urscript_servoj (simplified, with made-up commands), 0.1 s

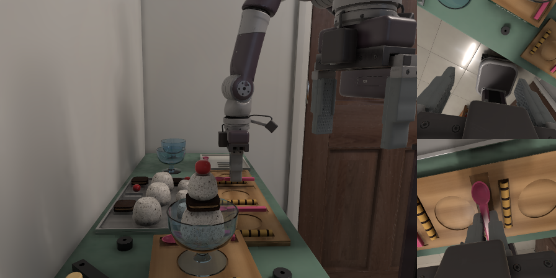R joints 3 51 30 85 -1 15 19, 447 -207 44, -1 -1 -100, -34 -94 1, 12. L joints 0 32 22 86 0 40 0, 495 187 220, 0 0 -100, 0 -100 0, 94. Torso joints 807. Base. Camera 797 450 272, -38 -91 -18, -92 38 1
right: servoj([0.0439, 0.8915, 0.5181, 1.4812, -0.0258, 0.2538, 0.3307])
right: rq_move(223)
left: servoj([-0.0062, 0.5556, 0.3887, 1.5016, -0.0022, 0.6949, 0.0078])
left: rq_move(0)
set_torso([0.807])
set_base([0.000, 0.000, 0.0000])

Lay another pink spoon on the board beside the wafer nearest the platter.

right: servoj([0.0431, 0.8960, 0.5199, 1.4786, -0.0067, 0.2469, 0.3130])
right: rq_move(228)
left: servoj([-0.0056, 0.5554, 0.3889, 1.5020, -0.0013, 0.6949, 0.0066])
set_base([0.000, 0.000, 0.0003])
